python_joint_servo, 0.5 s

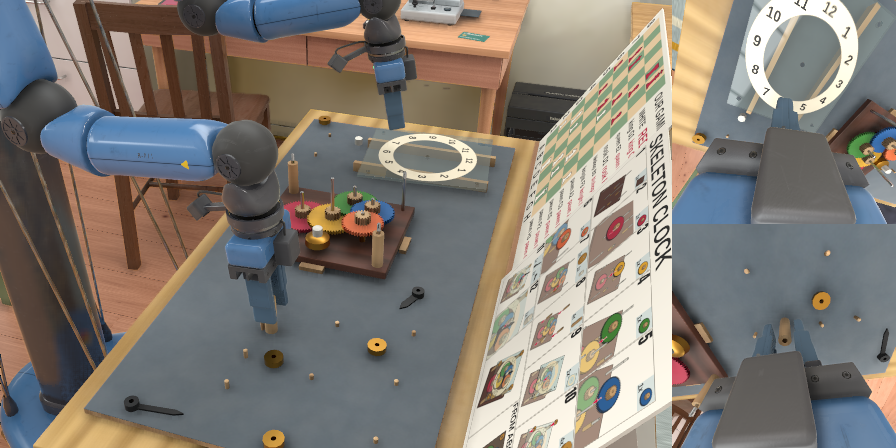R joints 8 10 90 0 -95 -8, 507 -284 53, 9 0 -100, 0 -100 0, 29. L joints 2 13 92 1 -95 18, 546 216 90, 18 0 -98, 33 -94 6, 0. Torso joints 801. Base. Camera 822 -965 685, -26 79 -56, 95 31 0
right.servo_j([0.135, 0.172, 1.577, -0.001, -1.666, -0.136])
right.gripper.move(0.029)
left.servo_j([0.028, 0.224, 1.600, 0.011, -1.651, 0.317])
left.gripper.move(0.000)
torso.move(0.801)
base.move(0.000, 0.000, 0.000)

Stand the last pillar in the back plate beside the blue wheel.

right.servo_j([0.135, 0.172, 1.578, -0.001, -1.667, -0.136])
right.gripper.move(0.000)
